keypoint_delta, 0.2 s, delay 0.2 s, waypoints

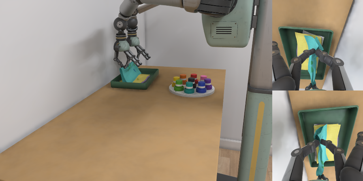R -31 322 1562, 0 100 0, 96 0 -29, 0, tips 0 -4 142, 23 102 129, 0 13 148, -23 102 129. L -91 319 1377, -1 100 0, -96 -1 30, 0, tips 0 2 141, 23 -103 129, 0 -13 148, -23 -103 129. Base. Camera 443, -1 33 95, 100 4 0

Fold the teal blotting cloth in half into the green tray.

R498488500496500502504500498t500507496i500501499m500491497r500500500 L497488500502500500502500500t500494497i500500500m500508497r500500500 B500500500
